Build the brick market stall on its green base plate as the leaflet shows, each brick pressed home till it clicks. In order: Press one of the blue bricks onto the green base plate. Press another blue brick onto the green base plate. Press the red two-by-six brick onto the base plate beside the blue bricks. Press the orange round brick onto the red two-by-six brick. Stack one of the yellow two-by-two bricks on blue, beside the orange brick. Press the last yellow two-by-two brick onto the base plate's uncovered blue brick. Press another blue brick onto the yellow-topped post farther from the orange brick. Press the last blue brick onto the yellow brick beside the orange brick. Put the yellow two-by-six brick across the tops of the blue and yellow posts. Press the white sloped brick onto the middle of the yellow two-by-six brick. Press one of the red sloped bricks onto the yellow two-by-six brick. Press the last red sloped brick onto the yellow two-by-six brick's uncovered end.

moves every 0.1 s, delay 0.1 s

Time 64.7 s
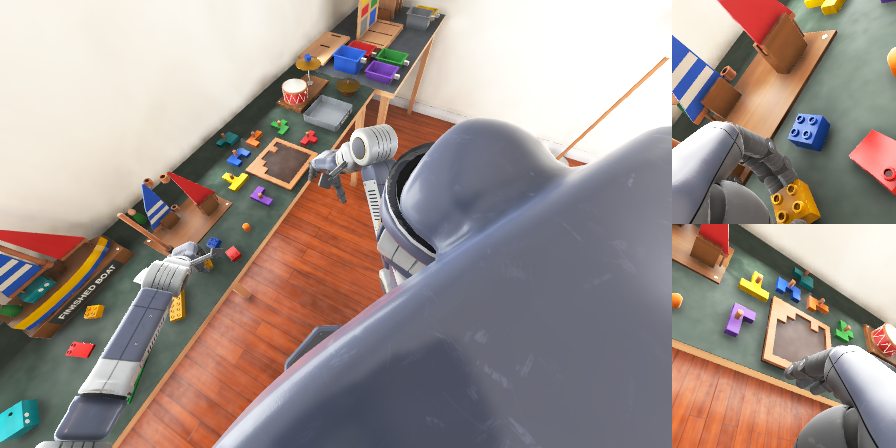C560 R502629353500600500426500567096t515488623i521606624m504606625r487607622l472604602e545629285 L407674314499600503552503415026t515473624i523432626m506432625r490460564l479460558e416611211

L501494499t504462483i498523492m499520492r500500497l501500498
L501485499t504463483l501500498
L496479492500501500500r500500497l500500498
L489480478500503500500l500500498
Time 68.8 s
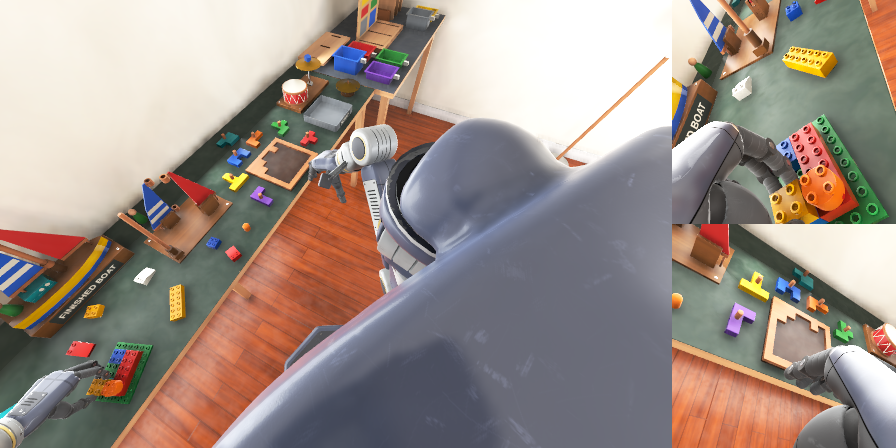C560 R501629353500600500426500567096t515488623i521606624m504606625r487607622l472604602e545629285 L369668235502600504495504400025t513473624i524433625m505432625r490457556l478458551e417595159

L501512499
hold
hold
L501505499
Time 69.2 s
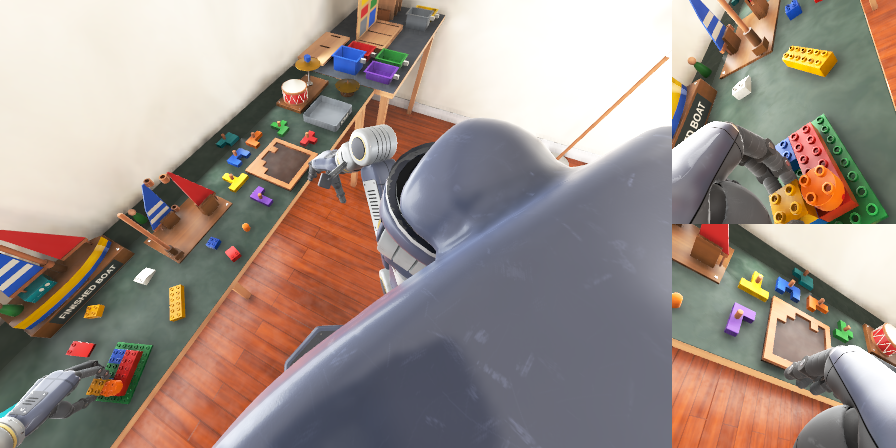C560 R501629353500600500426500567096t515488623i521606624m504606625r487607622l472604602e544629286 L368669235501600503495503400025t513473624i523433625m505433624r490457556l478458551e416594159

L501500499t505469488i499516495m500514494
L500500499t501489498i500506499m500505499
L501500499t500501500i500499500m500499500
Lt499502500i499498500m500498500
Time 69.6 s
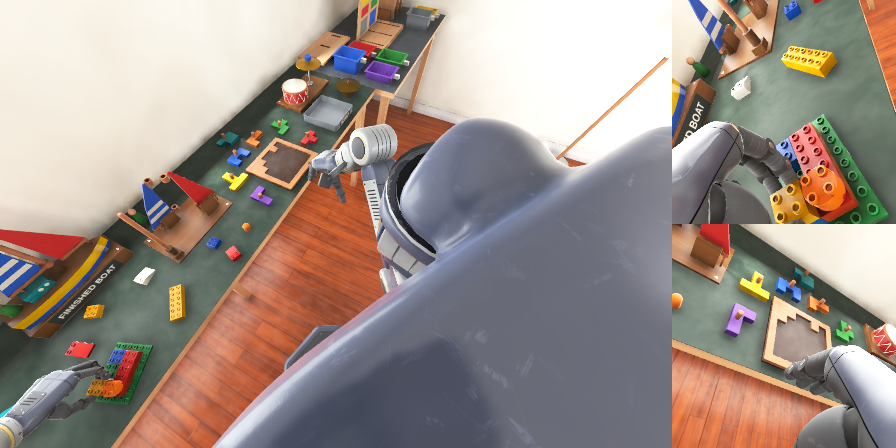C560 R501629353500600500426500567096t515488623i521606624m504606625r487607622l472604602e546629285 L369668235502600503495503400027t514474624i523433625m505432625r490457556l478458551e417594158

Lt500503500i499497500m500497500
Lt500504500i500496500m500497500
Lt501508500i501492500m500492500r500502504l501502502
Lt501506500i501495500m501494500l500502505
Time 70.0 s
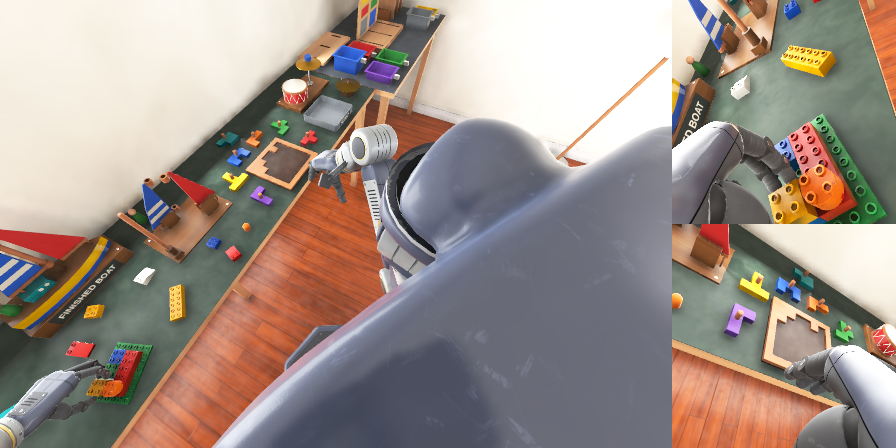C560 R502629353500600500426500567096t515488623i521606624m504606625r487607622l472604602e546629285 L369668235502600503495503400034t513478624i523429625m505428625r490457556l478458551e417594158

Lt501503500m501498500r500502507l500501504
Lt501500500r500500504l500501503
L501498500r500500503
L501490500r500500502l500500502
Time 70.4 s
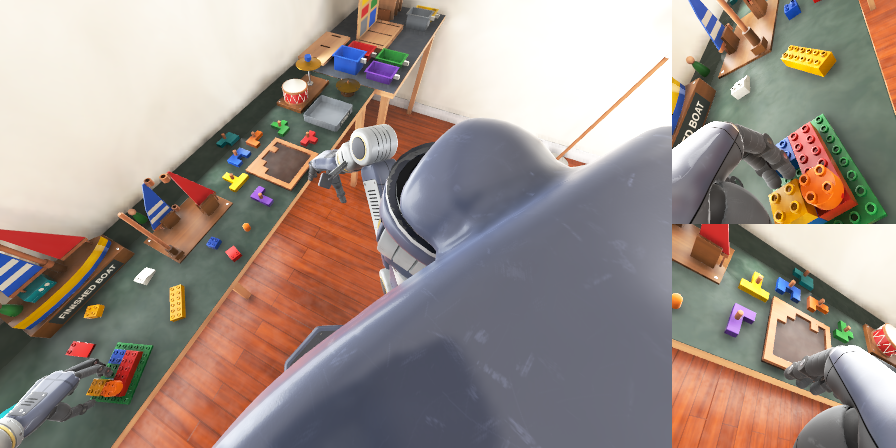C560 R502629353500600500426500567096t515488623i521606624m504606625r487607622l472604602e545629285 L369668235502600503495503400042t514482624i523424625m506425625r490459562l478461556e417594158

L500482502500499500500r500500502l501500502
L497477510500491500500r500500502e495488495
L493476519500483500500r500500502l501500502e492485497
L490480524500477500500e489484500
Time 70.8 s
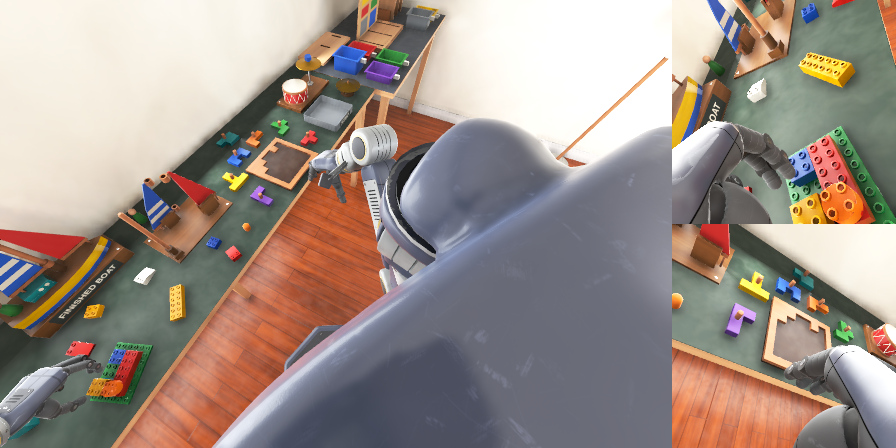C560 R502629353500600500426500567096t515488623i521606624m504606625r487607622l472604602e546629286 L368662237502600503501503400042t515482624i523424625m506425625r490459564l479461558e416591156

L487485525500474501500r500501501
L485489524500472501500l500500501
L485492522500472500500
L486495521501472500500
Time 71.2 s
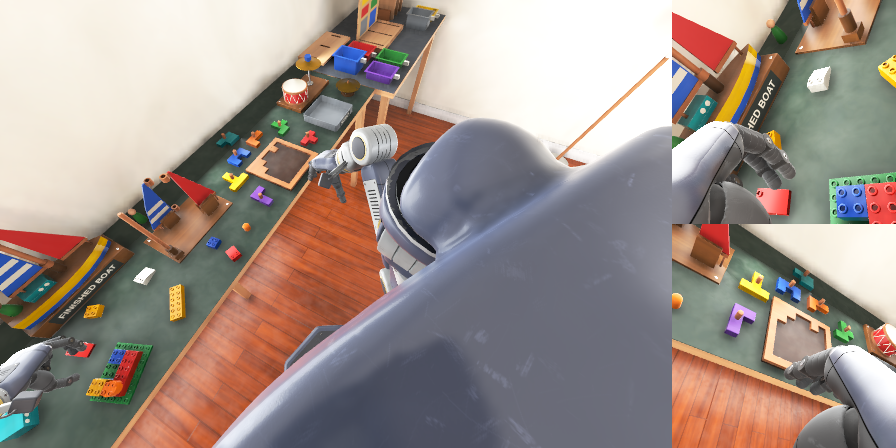C560 R501629353500600500426500567096t515488623i521606624m504606625r487607622l472604602e546629286 L361654248500600502543502410042t515482624i523424625m506425625r490460566l479461559e410583158

L486496520501472501500
L485497519501472501500
L485499519500471500500
L484501519499471500500
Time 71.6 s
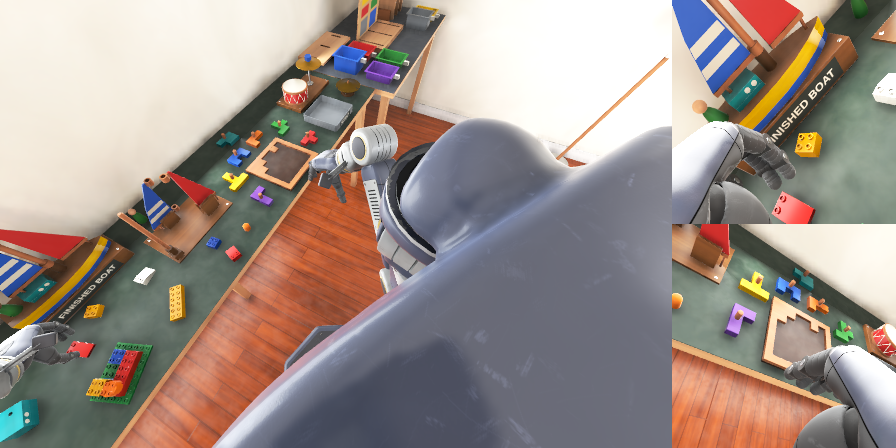C560 R502629353500600500426500567096t515488623i521606624m504606625r487607622l472604602e546629285 L354653257499600503576503435042t515482624i523424625m506425625r490460566l479461560e406586166

L484503519499471501500
L484504519500471501500e492511541
L484505520500472500500e491505545
L483506522499472500500e492502552
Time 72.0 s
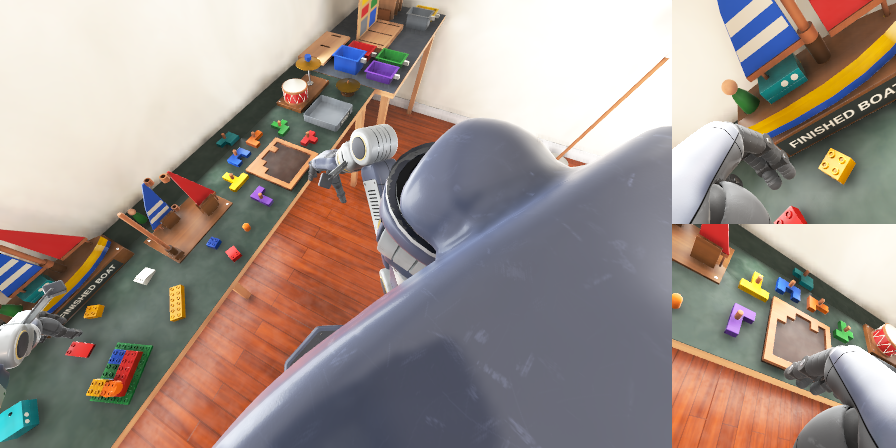C560 R502629353500600500426500567096t515488623i521606624m504606625r487607622l472604602e546629285 L347655266498600502596503473042t515482624i523424625m506425625r490460566l479461560e403594182

L483509524499472501500e494498558
L485511524500476501500e497495557
L489512522500481500500
L495514512500489500500
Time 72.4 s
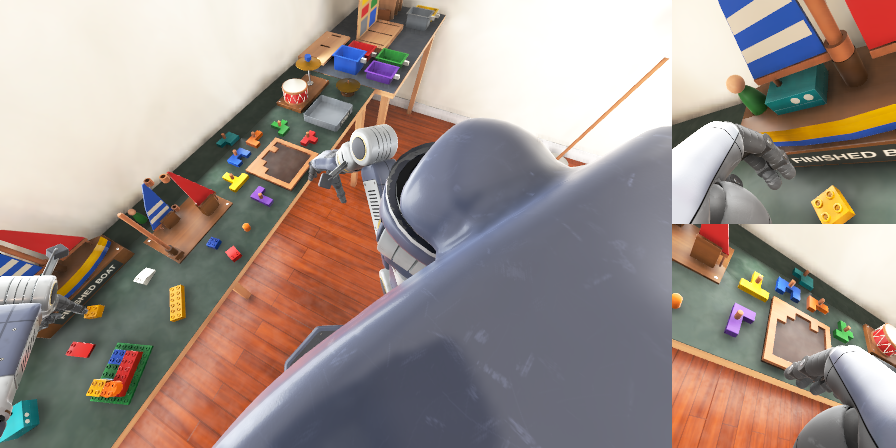C560 R502629353500600500426500567096t515488623i521606624m504606625r487607622l472604602e546629285 L339659276497600500599503511042t515482624i523424625m506425625r490460566l479461560e400593206

L499514503
L500508498
L501502499
hold
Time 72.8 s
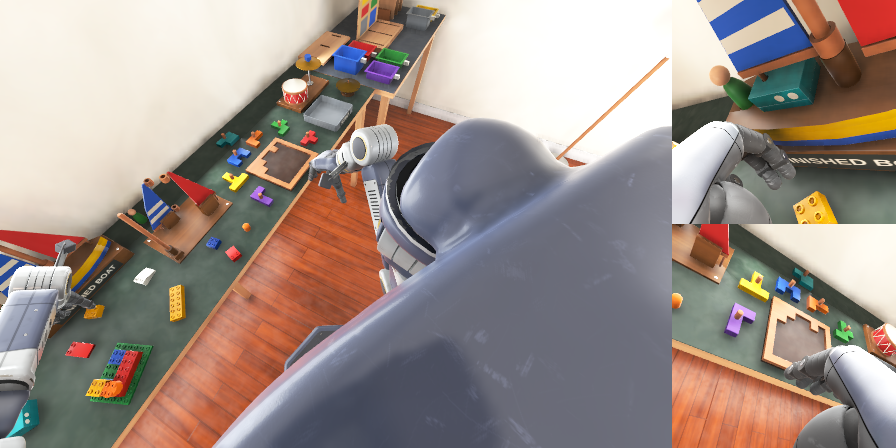C560 R502629353500600500426500567096t515488623i521606624m504606625r487607622l472604602e545629285 L338664278497600500599503517042t515482624i523424625m506425625r490460566l479461560e402593215

hold
L501508499
L501516498
L500519499
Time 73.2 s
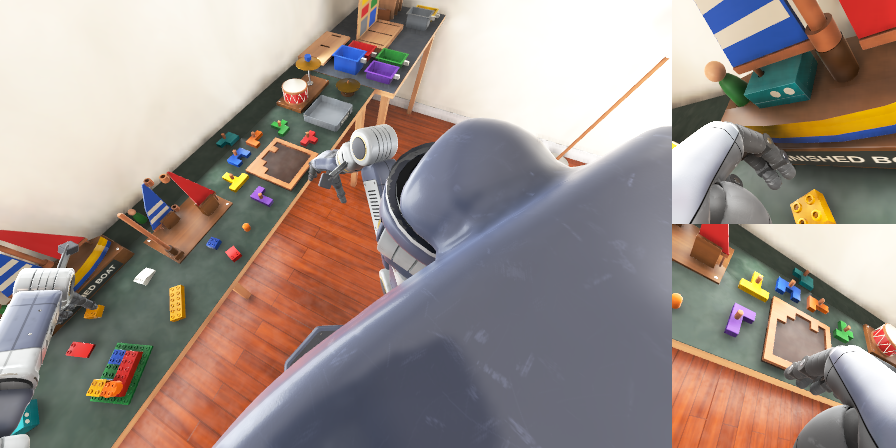C560 R502629353500600500426500567096t515488623i521606624m504606625r487607622l472604602e545629285 L338667278497600500599503517042t515482624i523424625m506425625r490460566l479461560e402594215

L500517499
L501513499
L501508499
hold
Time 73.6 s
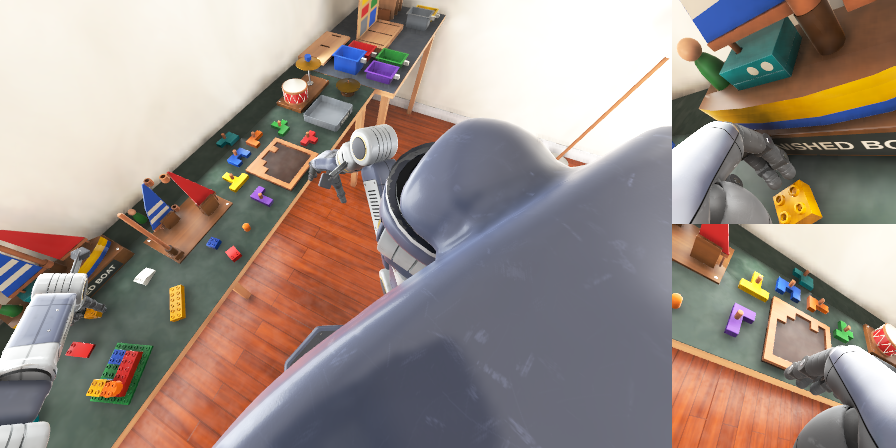C560 R502629353500600500426500567096t515488623i521606624m504606625r487607622l472604602e546629285 L338674278498600500599503517042t515482624i523424625m506425625r490460566l479461560e405596218

L501500499
Lt500496500i500504500m500503500
Lt500489500i500512500m500511500
Lt500489500i500512500
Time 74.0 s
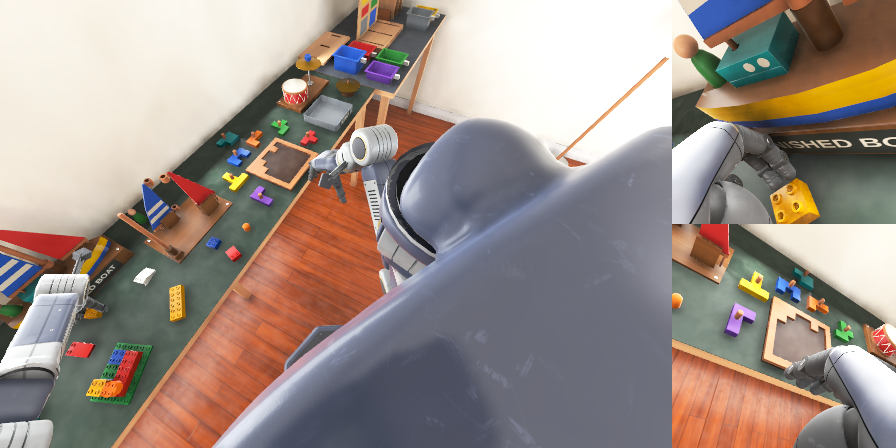C560 R502629353500600500426500567096t515488623i521606624m504606625r487607622l472604602e545629285 L338674278497600500599503517039t515480624i524426626m506427625r490460566l479461560e405596219

Lt500498500i500502500m500501500
Lt501489497i499504498m500503498r500500499l500500499
Lt503473491i498511496m500510495r500500497l500500497
Lt505461483i498520493m499518492l501500497
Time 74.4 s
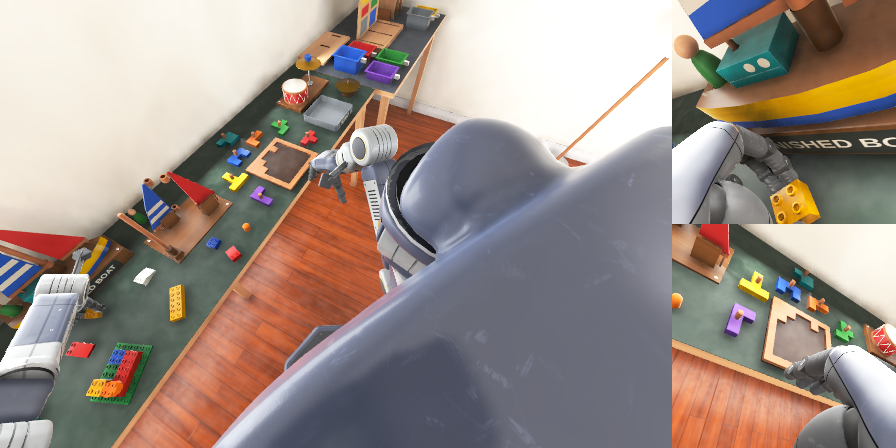C560 R502629353500600500426500567096t515488623i521606624m504606625r487607622l472604602e545629285 L338674278497600500599503517028t515474624i523432625m506431625r490460565l479461559e405596219

Li498520493r500500497
L501497499t505463484i498522493m499520492r500500497l501499498
L501490499l500500498
L501483498r500500497l500500498
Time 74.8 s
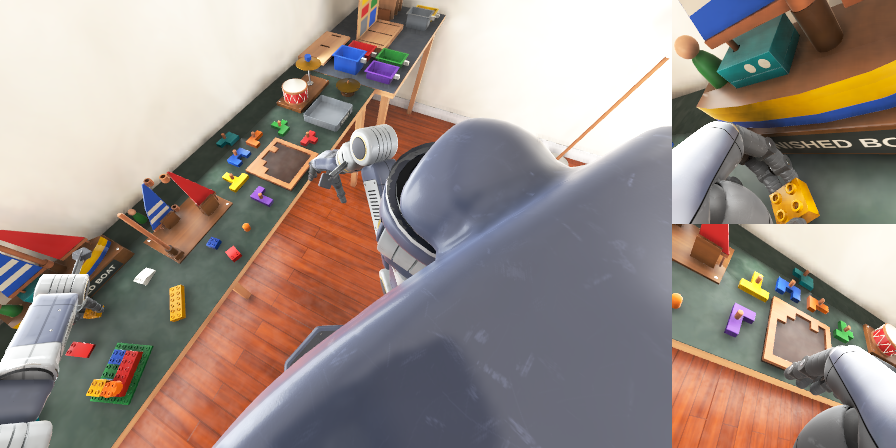C560 R502629353500600500426500567096t515488623i521606624m504606625r487607622l472604602e545629285 L338674278497600500599503517025t515473624i524432625m506432624r490460562l479460556e405596219

L508481492t505462483r500500497l500500498e494498480
L518482484500502500500e494502467
L527485476500506500500r500499498l500499498e499507454
L533486472500511500500e505510447
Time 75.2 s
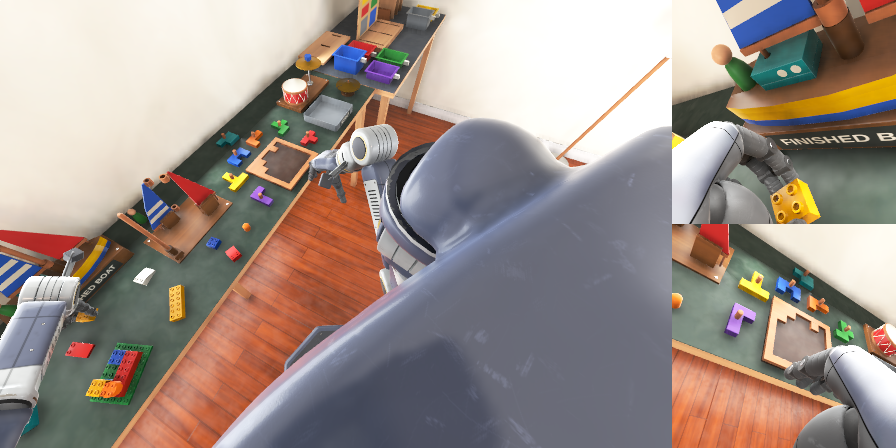C560 R502629352500600500426500567096t515488623i521606624m504606625r487607622l472604602e546629285 L343666274497600500599503514025t515473624i525433625m506433625r491460559l479460553e403596209

L537488470500514499500e510510446
L538489470500514499500r499499498l500499498e514507449
L535490472500510500500e515506458
L531492474e515505466
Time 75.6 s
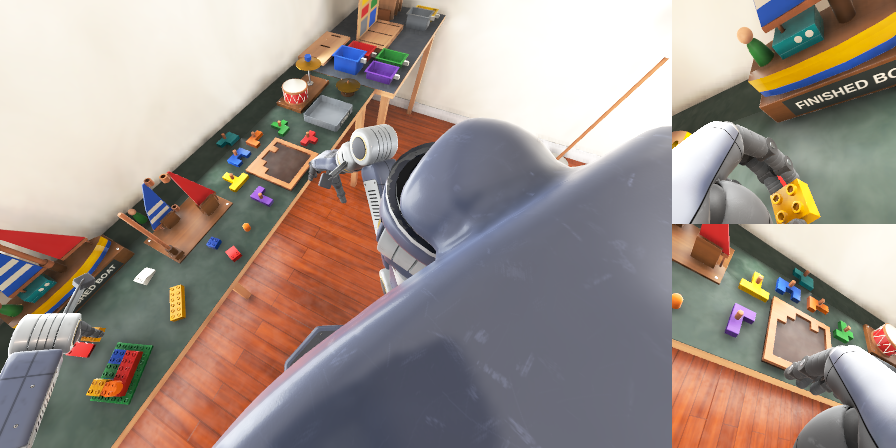C560 R502629353500600500426500567096t515488623i521606624m504606625r487607622l472604602e545629285 L359660261497600501600503496025t515473624i525433625m506433625r490459557l478459552e407600186

L526495476r500498499
L521498480499501499500
L513504487
L506508494
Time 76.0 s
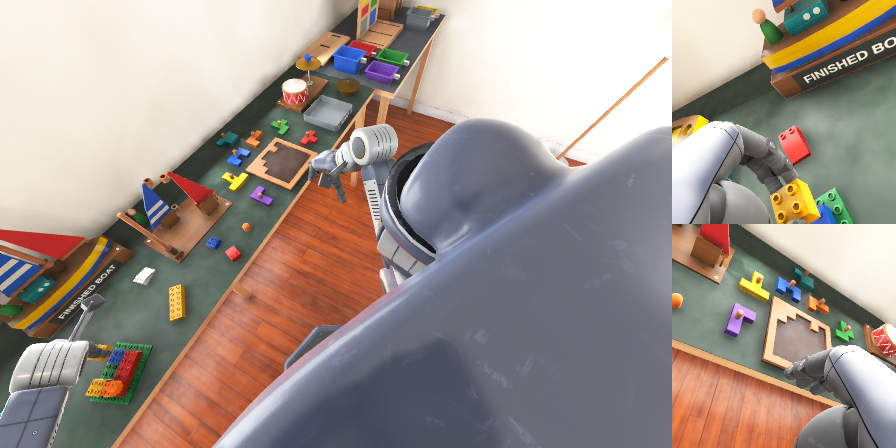C560 R501629353500600500426500567096t515488623i521606624m504606625r487607622l472604602e546629285 L369658253497600501600503493025t515473624i525433625m506433625r490457556l478459551e414602173

L502506498
hold
hold
hold
L501502499500499499500
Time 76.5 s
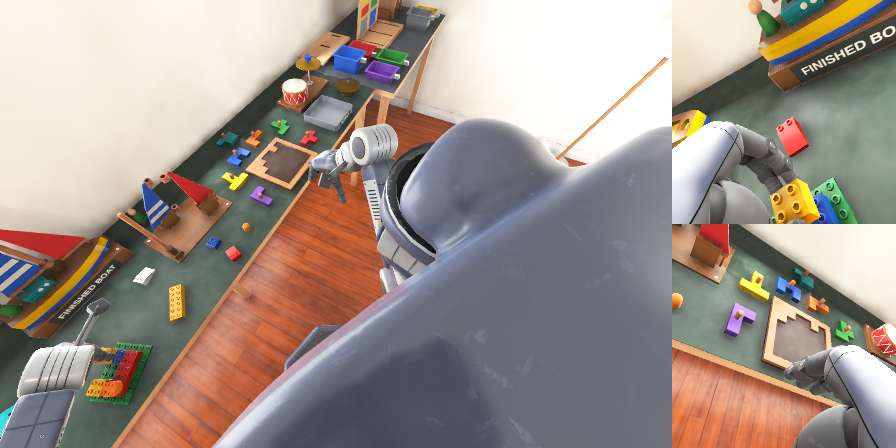C560 R502629353500600500426500567096t515488623i521606624m504606625r487607622l472604602e546629285 L370661251497600500600503493025t515473624i525433625m506433625r490457556l478459551e415603172

L500505498501499499500
L500509499
L501511499
L501509500
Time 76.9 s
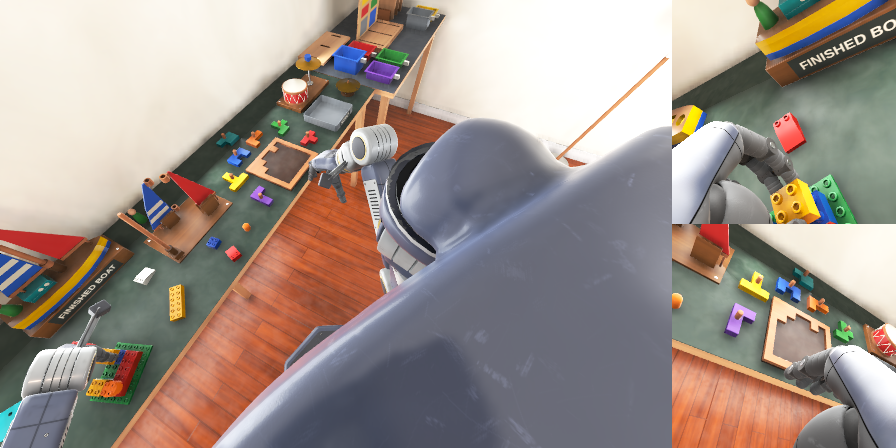C560 R502629353500600500426500567096t515488623i521606624m504606625r487607622l472604602e546629285 L370664251498600501600502494025t515473624i525433625m506433625r490457556l478459551e416604172

L500506500
L501505500
L501504499e498499501
L501502499
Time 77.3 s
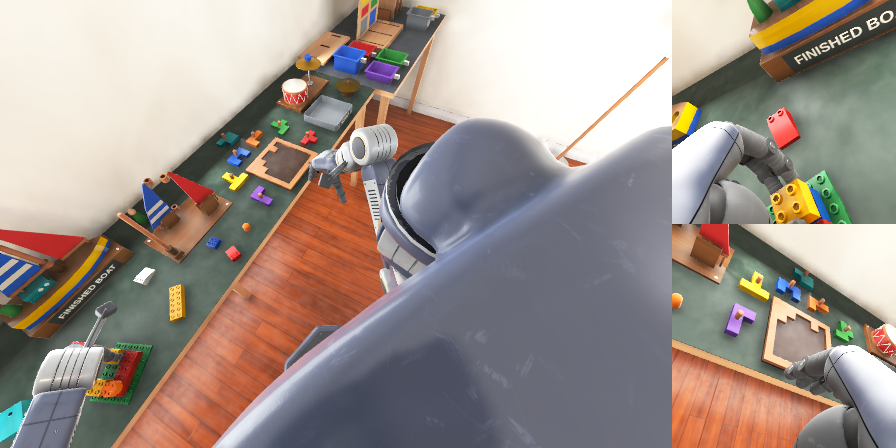C560 R502629353500600500426500567096t515488623i521606624m504606625r487607622l472604602e546629285 L370667251498600501600502494025t515473624i525433625m506433625r490457556l478459551e417605172

hold
hold
L501504499
L501508499
L501511499
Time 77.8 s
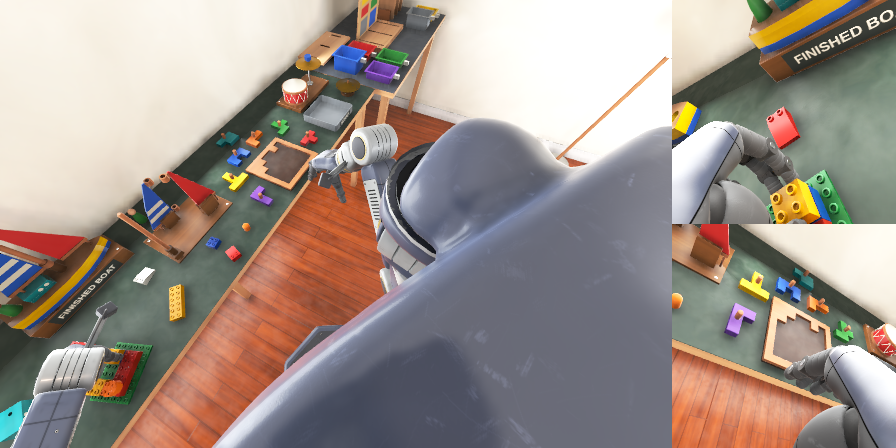C560 R501629353500600500426500567096t515488623i521606624m504606625r487607622l472604602e545629286 L370667251498600501600502494025t515473624i525433625m506433624r490457556l478459551e416605172

L501512499
L501512499
hold
hold
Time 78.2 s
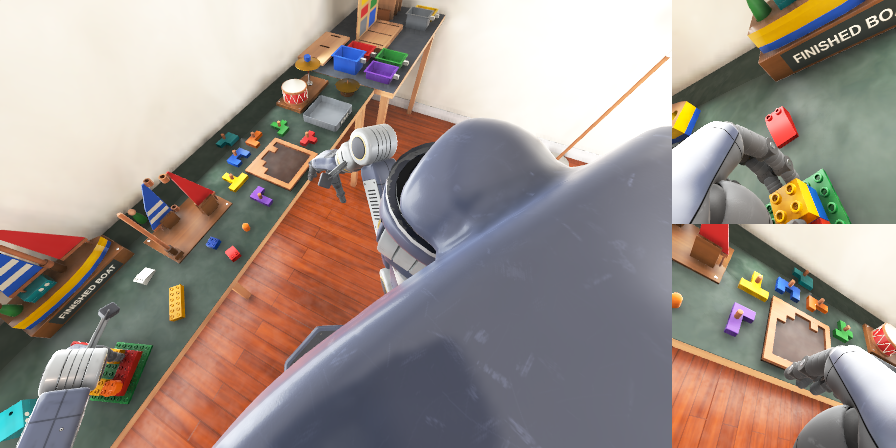C560 R501629353500600500426500567096t515488623i521606624m504606625r487607622l472604602e544629286 L369668251497600501600503494025t515473624i525433625m506433624r490457556l478459551e416605173

L501505499
L501500499t504470489i497515495m500514495
L501500499t501489498i499505499m500505499
L501500499t500501500i500499500m500499500
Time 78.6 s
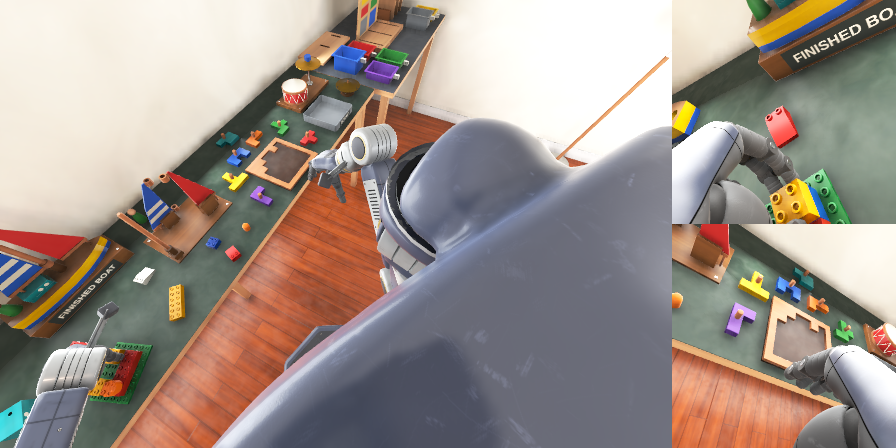C560 R501629353500600500426500567096t515488623i521606624m504606625r487607622l472604602e545629286 L370668251498600501600502494025t515473624i524433625m506433624r490457556l478459551e417605173

Lt500502500i501498500m499498500
Lt500503500i500497500m500497500
Lt500503500i500496500m500496500
Lt500508500i500493500m500492500r500502504l500501504
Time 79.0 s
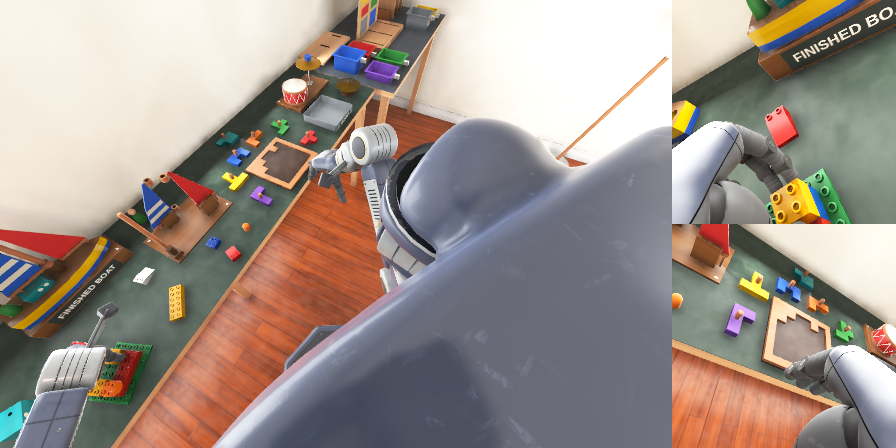C560 R501629353500600500426500567096t515488623i521606624m504606625r487607622l472604602e546629286 L370668251498600501600502494031t515476624i525430625m506430625r490457556l478459551e417605172

Lt500506500i500495500m500494500r500501504l500501503
Lt500504500i499497500m500498500r500502507l501502506
Lt501500500l500501503
L501497500r500500504l500500503
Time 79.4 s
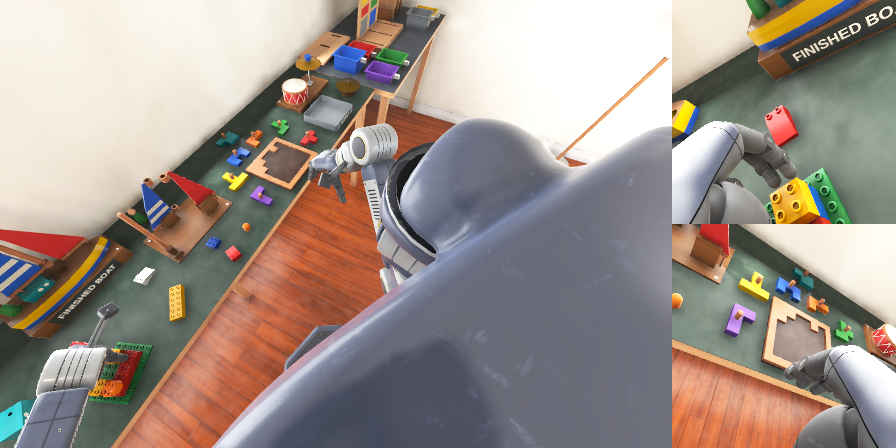C560 R502629353500600500426500567096t515488623i521606624m504606625r487607622l472604602e546629286 L370668251498600501600502494043t514482624i525425625m506424625r490459559l478460554e417605172

L500490500r500500502l500500502
L502483501r500500502e494493499
L512485509500501500500r500500502l501500502
L524491520500503500500r500500502
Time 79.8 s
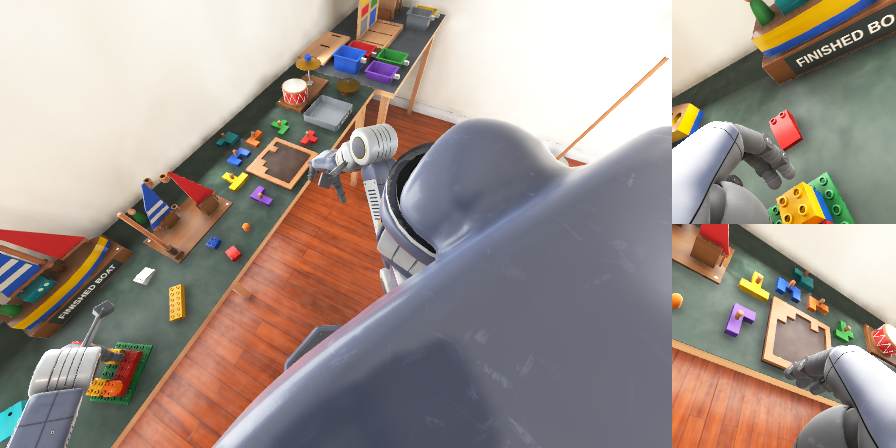C560 R502629353500600500426500567096t515488623i521606624m504606625r487607622l472604602e546629285 L370664251498600501600502494042t515482624i524424625m506425625r490459564l478461558e416604172

L531495529500506500500
L534497535500507501500l500501501e494506526
L533499539500508501500e492504531
L531499541500509500500e494504535
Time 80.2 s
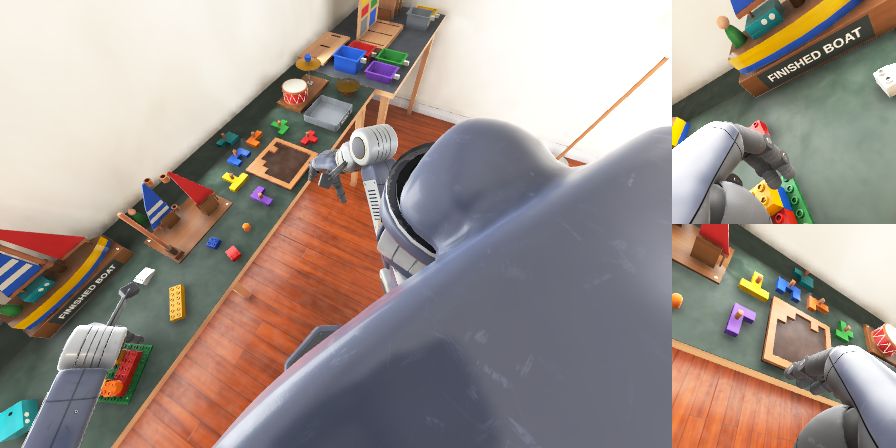C560 R501629353500600500426500567096t515488623i521606624m504606625r487607622l472604602e546629285 L382662263498600501599502486042t515482624i524424625m506425625r490459566l479461559e414606180

L529499542500508500500e495504538
L527499543500507501500e496502541
L524498545500506501500e497500544
L522497546500504500500e499497547
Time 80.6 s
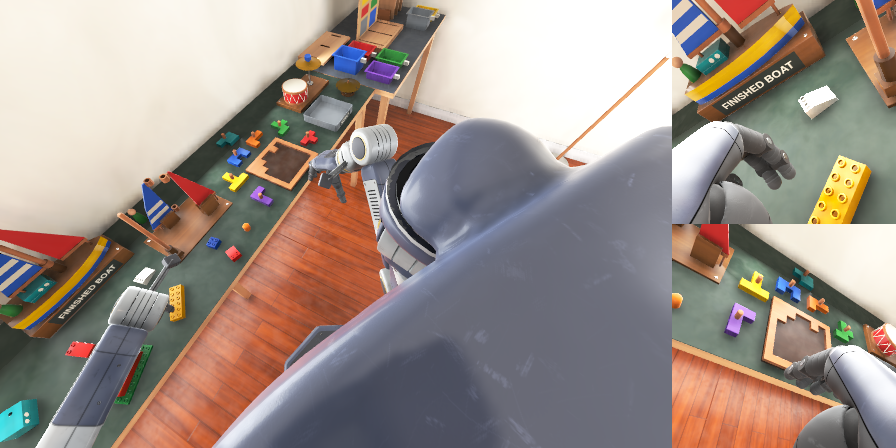C560 R502629353500600500426500567096t515488623i521606624m504606625r487607622l472604602e545629285 L395662282497600501597503474042t515482624i524424625m506425625r490459566l478461560e412608196

L520497547e501494549
L518497548501501500500e504492550
L516497548e507489551
L514496548e510486550
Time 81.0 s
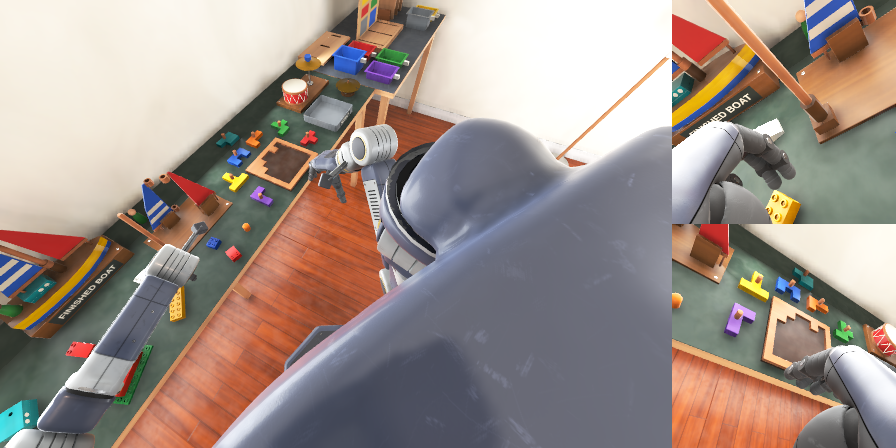C560 R502629353500600500426500567096t515488623i521606624m504606625r487607622l472604602e545629285 L403661303497600500596503470042t515482624i524424625m506425625r490459566l478461560e412605218

L511496547
L509497544
L506499537
L503503529
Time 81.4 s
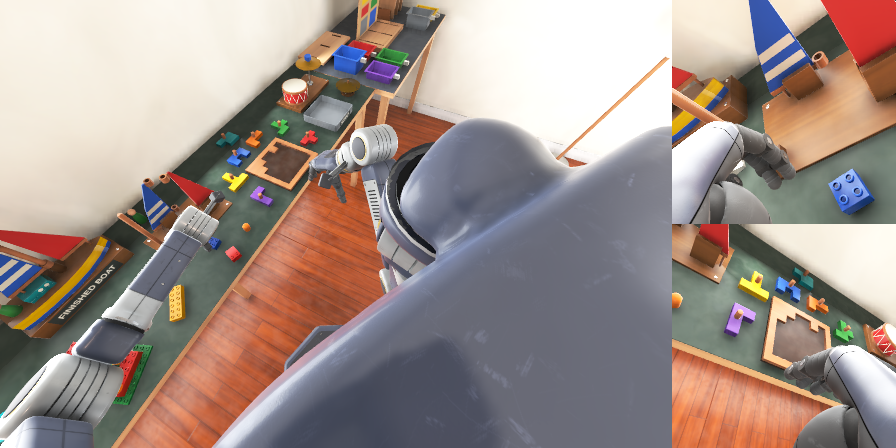C560 R502629353500600500426500567096t515488623i521606624m504606625r487607622l472604602e545629285 L408660324497600500595503470042t515482624i524424625m506425625r490459566l478461560e418599239

L501509515
L500512503
L499508498
L500503498
